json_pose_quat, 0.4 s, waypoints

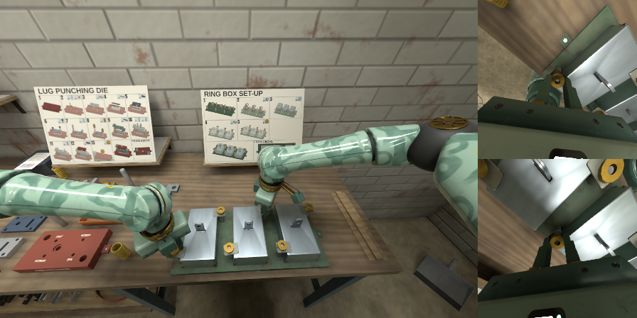R 442 -110 86, 0 0 -100, -86 51 0, 24. L 323 166 92, 0 1 -100, 52 -86 -1, 24. Base. Camera 137 -4 572, 76 -4 -65, -5 -100 0
{"right": {"position": [0.442, -0.110, 0.086], "rotation": [0.001, 0.493, -0.870, 0.002], "gripper": 0.024}, "left": {"position": [0.323, 0.166, 0.092], "rotation": [0.004, -0.963, -0.268, 0.000], "gripper": 0.024}, "base": [0.000, 0.000, 0.000]}

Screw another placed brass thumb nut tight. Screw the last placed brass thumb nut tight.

{"right": {"position": [0.442, -0.110, 0.087], "rotation": [0.000, 0.065, -0.998, 0.000], "gripper": 0.000}, "left": {"rotation": [-0.001, -0.984, 0.180, 0.000], "gripper": 0.000}, "base": [0.000, 0.000, -0.001]}
